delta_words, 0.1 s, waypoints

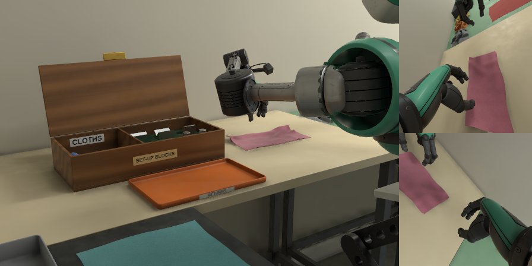R 445 315 1542, 1 100 -1, -73 2 68, 30, tips 15 25 124, 24 70 126, 6 69 125, -10 40 66, -21 39 59. L 184 349 1450, 1 100 0, -58 0 -82, 53, tips 15 -13 124, 24 -81 125, 6 -81 125, -10 -40 66, -22 -39 59. Base. Camera 434, 0 27 96, 100 1 0

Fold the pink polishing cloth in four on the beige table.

R right 19 up 3 near 6 tipaway 0 close 1t500500500i500501499m500500500r500500499l500500500 L right 9 near 1 cw 7 open 1t500500500i500500500m500500500r500500499l500500500 B500500500
